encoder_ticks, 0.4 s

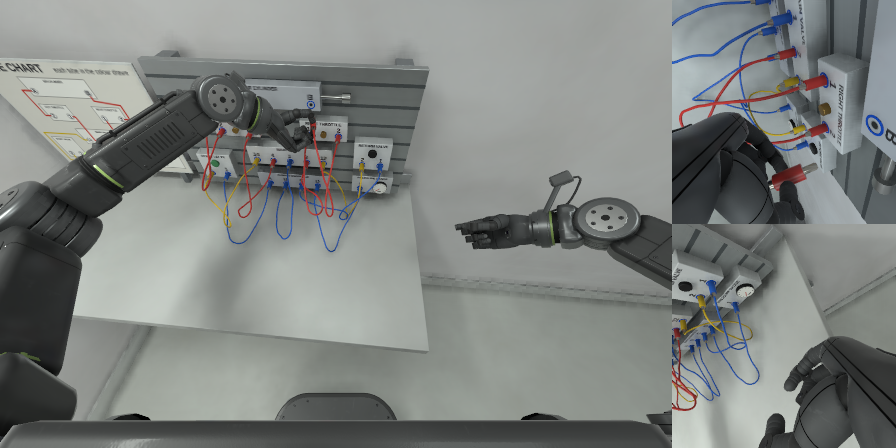R joints 0 84 -15 116 125 -42 72, 431 -239 218, -1 99 -11, 58 -8 -81, 14, tips 14 21 91, 14 58 92, 5 37 62, -8 34 56, -18 33 50. L joints 76 38 -67 88 96 -53 156, 630 39 318, 41 -91 0, -2 -1 100, 2, tips 14 -28 90, 15 -47 91, 5 -37 53, -9 -35 47, -18 -35 42. Torso joints 709. Base. Head 0 52. Camera 129 -1 612, 62 0 -78, 0 -100 0
2049,3001,1882,3369,3476,1570,2873,14,14,21,91,14,58,92,5,37,62,-8,34,56,-18,33,50,2908,2481,1286,3048,3142,1442,3819,2,14,-28,90,15,-47,91,5,-37,53,-9,-35,47,-18,-35,42,709,0,0,2048,2047,2635

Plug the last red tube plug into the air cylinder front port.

2046,3003,1883,3370,3478,1572,2871,15,14,20,91,14,58,92,5,37,62,-9,34,55,-17,33,50,2922,2403,1304,2883,3172,1414,3745,0,16,-42,82,18,-34,83,5,-37,54,-9,-35,47,-18,-35,42,709,0,0,2048,2047,2633
